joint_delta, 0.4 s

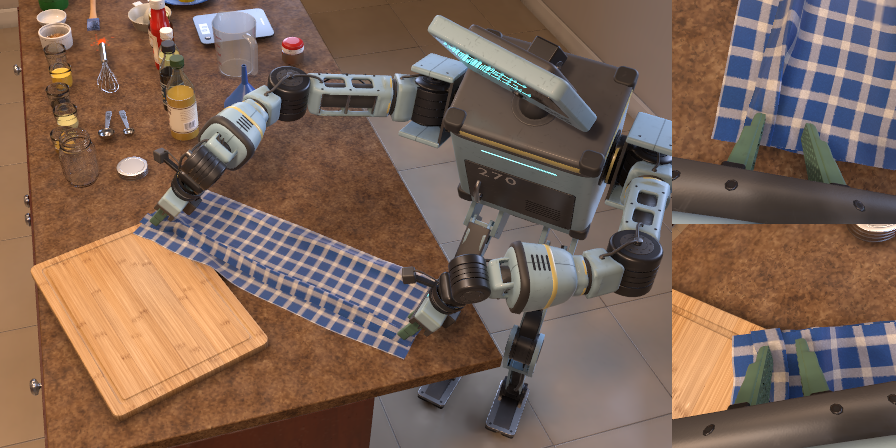R joints 134 60 -107 63 63 -85 -93, 590 -660 38, 9 -57 -81, -99 -14 -1, 26. L joints 126 11 -93 70 -69 66 -35, 591 -57 19, 0 -47 -88, -100 1 0, 40. Torso joints 353. Camera 1617 272 1273, -66 -32 -68, -47 88 3

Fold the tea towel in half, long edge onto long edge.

R491486503477504506494514 L496494501483501502489514
